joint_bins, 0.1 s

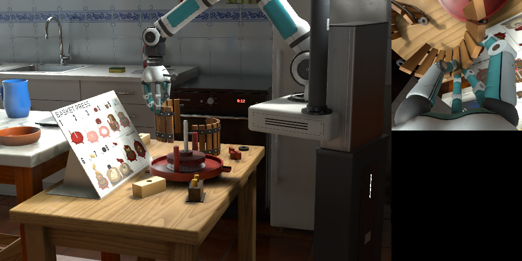R joints -19 27 98 0 55 -11, 581 184 210, 0 0 -100, 86 51 0, 9, tips 0 -7 147, 66 -18 149, 7 13 151, -8 13 151, -66 -18 149. Torso joints 678. Base. Camera -782 1650 578, 61 -76 -23, -78 -62 -2

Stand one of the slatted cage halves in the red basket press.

119 124 133 127 126 144 0 128 128 128 128 128 128 128 128 128 128 128 128 128 128 128 128 128 128 128
